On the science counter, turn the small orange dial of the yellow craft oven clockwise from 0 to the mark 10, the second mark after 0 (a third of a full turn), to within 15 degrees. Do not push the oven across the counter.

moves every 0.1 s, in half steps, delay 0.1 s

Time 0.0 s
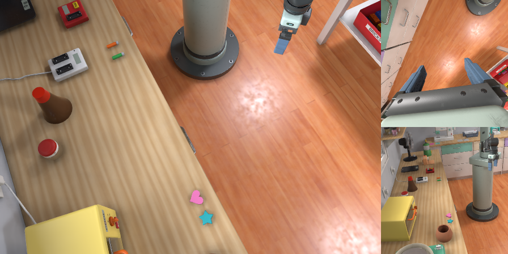C569 R566688394500600500531500595094e560639417

hold
R493502493
R484506480500498503500
R470510460500498508500
R456514439500496514500
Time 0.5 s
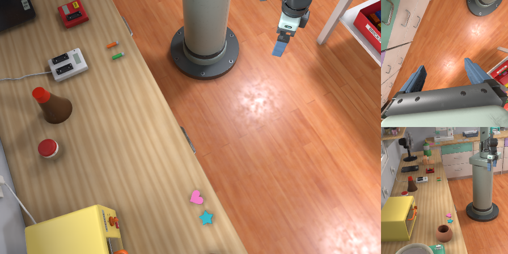C569 R562689390498600500530501595094e559639413

R440518419500496517500
R426522402499494520500
R418524393499494523500
R418524393501492524500
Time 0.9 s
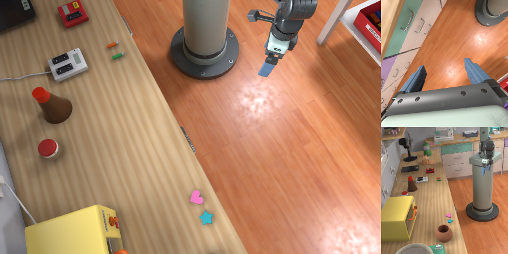C569 R551692374487599500526504596094e555642401

R418526393501492524500
R418524393499492525500
R415526393499492525500
R417524394498492527500
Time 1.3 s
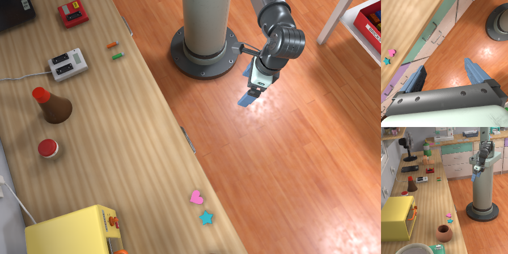C569 R533698352470595499520507598094e549648380

R417526394498492527500
R417524394499492528500
R415526393499492528500
R414524394499490531500
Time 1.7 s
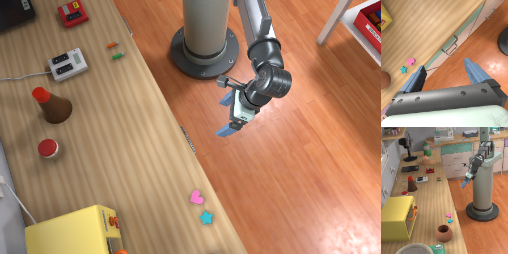C569 R514704328450587496512511599094e541658355

R412524399499490531500
R414524397499490531488
R412524399499490534500
R411526397499488537476
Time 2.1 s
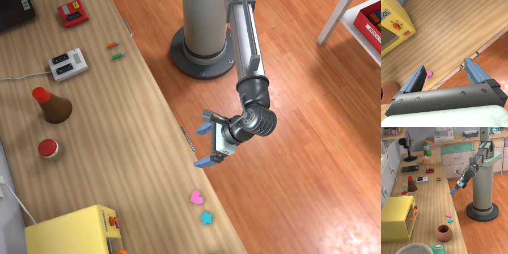C569 R498708310435576493504512599094e535666341

R408526397499488540500
R411524403499488540469
R407526401499486545500
R408524405499484548475
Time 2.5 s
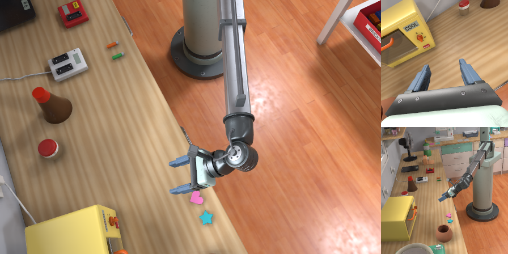C569 R477714287416552486490511599062e525684320

R408526411499484551500
R412522421500484552481
R425520439500484550500
R442516456500486544500
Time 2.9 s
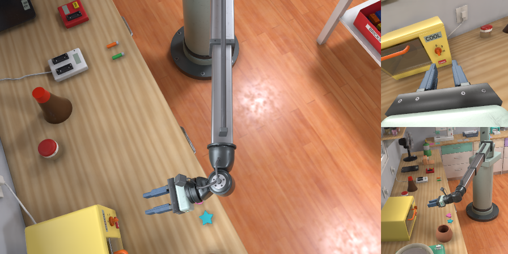C569 R461718272406524477478506597034e517701311

R458510473498488535500
R472508485498492524500
R486502494500494514500
R493502496500498508500
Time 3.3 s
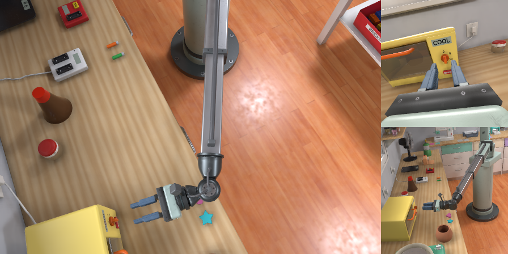C569 R452720266405502470470500595034e509717309

hold
hold
R499498501
hold
hold
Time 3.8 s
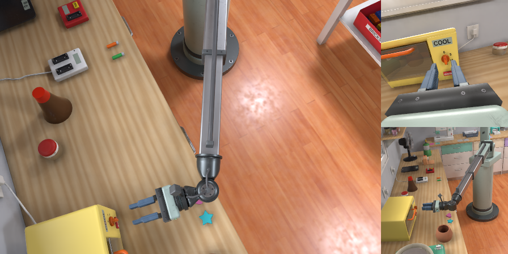C569 R452720266405500470470500595034e508718308

R500502500
R489504497
R475508496500498500500
R459508492
R451506489500500500494
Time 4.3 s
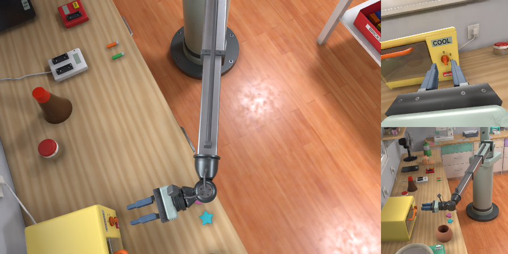C569 R449721266405500469469500595034e504719308

R454504486500500500500
R466502488500500500488
R476500492
R483500494
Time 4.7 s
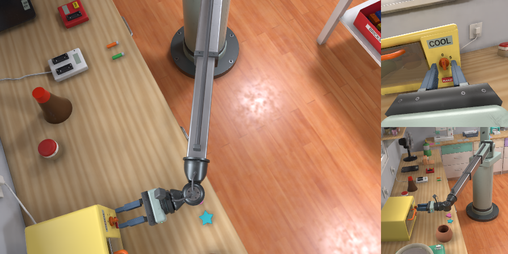C569 R441722263405500469469500595034e499719306

R493500498
R497500500
R499500501500500500484
R500500500
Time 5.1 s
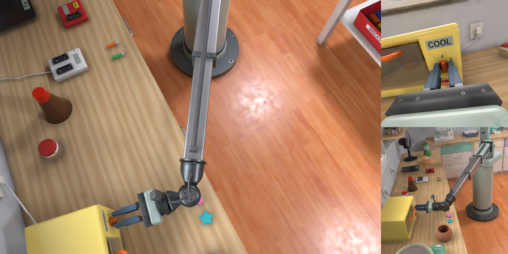C569 R439722263405500469469500595017e496719305

hold
hold
hold
hold
R500500503482500495500
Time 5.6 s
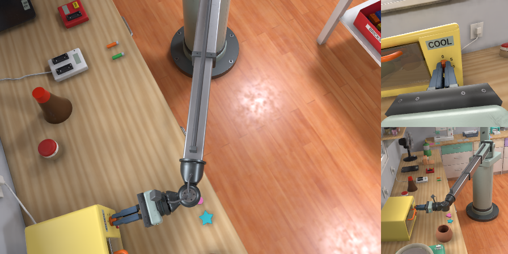C569 R439722263405500469469500595009e496719305

R500500503461500488500
R500500503436500478500
R500500503417500474500
R500500503403500468500
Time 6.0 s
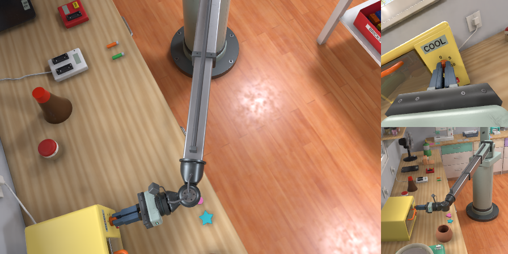C569 R439722263405500469471532590009e496719305

R500500503396500466500
R500500503396500466500
R500500503395500465500
R500500503395500465500
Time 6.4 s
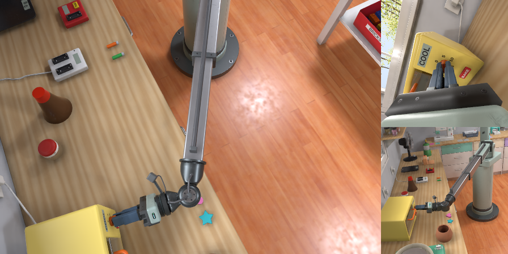C569 R439722262405500469485587546009e496719305

R500500503395500465500
R498502504402500466500
R498502504415500471500
R498502504434500477500
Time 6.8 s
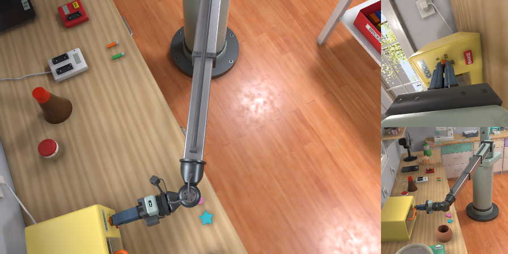C569 R439722262405500469506598479009e496719305

R500502503452500485500
R500502503472500491500
hold
hold
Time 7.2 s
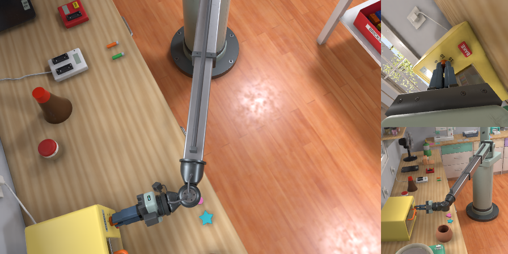C569 R439722262405500469515587453009e496719305

hold
R500500500500500500500
hold
hold
hold
R500500500500500500511
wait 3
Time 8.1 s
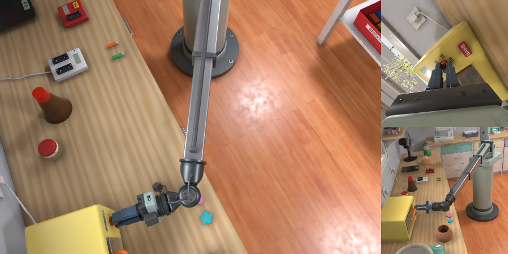C569 R439722262405500469515587453020e496719305

hold
hold
R504500502500500500540
R514502506500500500540
R529500514500500500540
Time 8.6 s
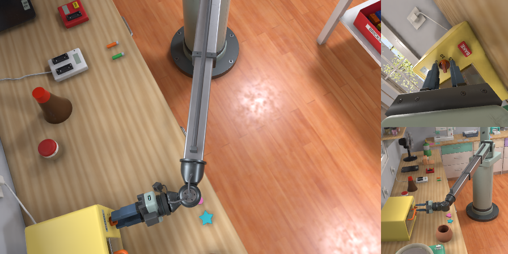C569 R440722263405500469515587453037e498719305

R549498520500500500540
R569492523500500500540
R583484526500500500538
R584476528
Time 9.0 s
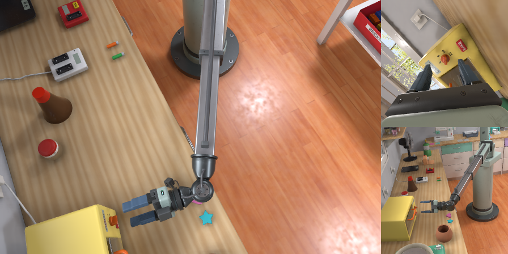C569 R451721266405500469515587453069e505719309

R573472525
R556476519
R534482512
R525488506
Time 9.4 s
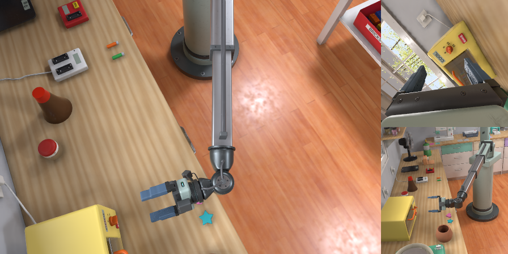C569 R465715271405500469515587453093e520713314

hold
hold
hold
hold
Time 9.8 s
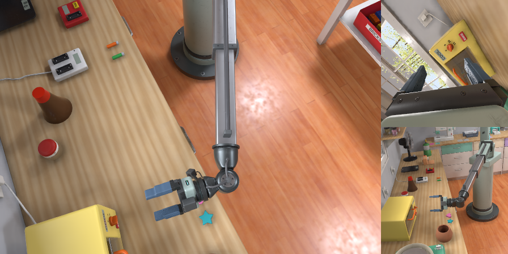C569 R466714272405500469515587453093e521713314

hold
hold
hold
hold
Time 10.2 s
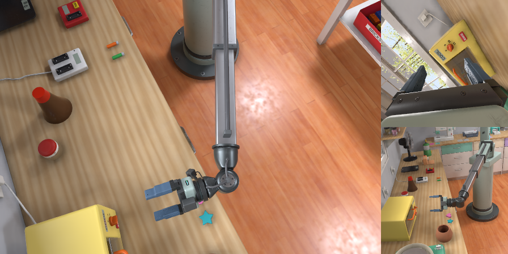C569 R466714272405500469515587453093e521713314

hold
hold
hold
hold
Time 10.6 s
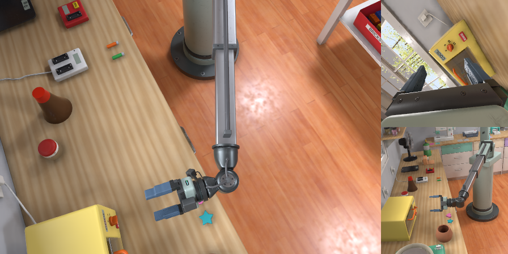C569 R466714272405500469515587453093e521713314

done
